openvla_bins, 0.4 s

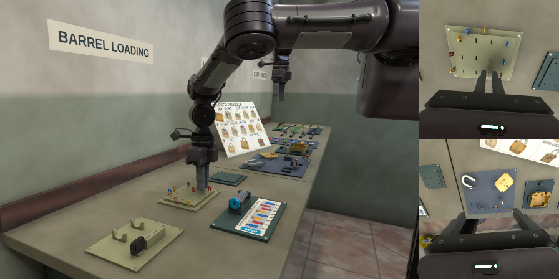R 293 -174 1146, -2 98 19, 43 -16 89, 110. L -20 135 799, 1 98 17, 45 -16 88, 13. Base. Camera 325, 3 -98 -19

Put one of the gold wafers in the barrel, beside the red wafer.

128 128 128 128 128 128 255 128 132 128 128 128 128 0 128 128 128
